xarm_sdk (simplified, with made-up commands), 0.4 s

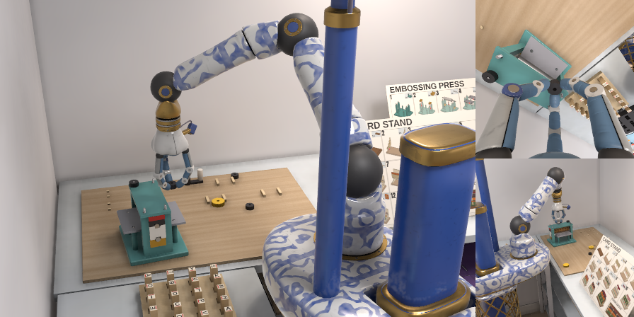R 461 251 196, 1 0 -100, -100 5 -1, 19, tips 0 -18 146, 15 9 146, -15 8 146. Base. Camera -883 790 935, 80 -43 -43, -48 -88 -1
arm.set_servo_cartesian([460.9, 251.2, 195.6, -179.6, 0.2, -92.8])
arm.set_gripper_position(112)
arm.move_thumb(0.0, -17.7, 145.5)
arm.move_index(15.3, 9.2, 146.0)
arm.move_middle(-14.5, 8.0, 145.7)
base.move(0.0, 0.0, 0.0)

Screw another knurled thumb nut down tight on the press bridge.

arm.set_servo_cartesian([427.5, 283.1, 190.1, -179.6, 0.5, -59.5])
arm.set_gripper_position(25)
arm.move_thumb(0.0, -6.7, 140.7)
arm.move_index(1.5, 0.3, 138.2)
arm.move_middle(0.6, -0.2, 137.1)
base.move(0.0, -0.1, 0.0)
